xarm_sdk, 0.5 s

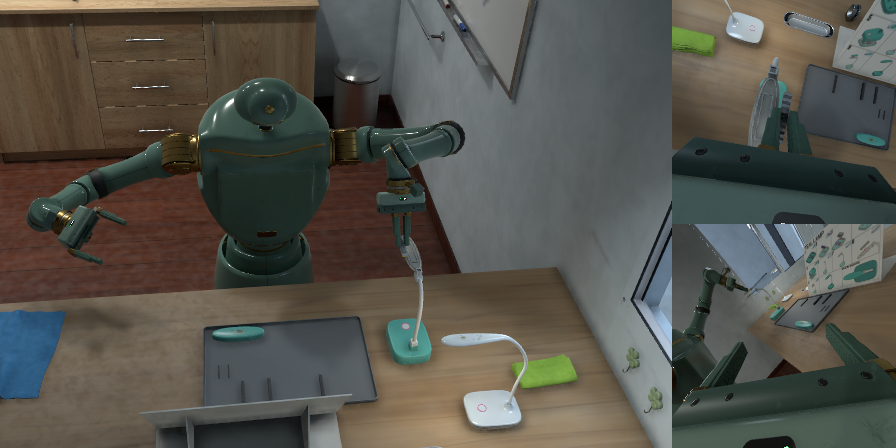R 405 -424 193, 52 85 -7, 77 -50 -40, 110. L 597 301 300, 52 1 -86, 2 -100 0, 11. Base. Camera 1945 -119 1494, -76 14 -63, 15 99 5
right.set_servo_cartesian([404.6, -424.1, 192.9, -100.0, -66.1, -21.9])
right.set_gripper_position(850)
left.set_servo_cartesian([597.3, 301.2, 300.3, 179.9, -31.1, 1.0])
left.set_gripper_position(86)
base.move(0.0, 0.0, 0.0)

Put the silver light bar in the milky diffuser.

right.set_servo_cartesian([404.8, -424.3, 192.7, -100.0, -66.0, -21.9])
left.set_servo_cartesian([596.5, 303.1, 299.9, 180.3, -31.0, 1.3])
left.set_gripper_position(0)
base.move(-0.1, 0.0, 0.0)
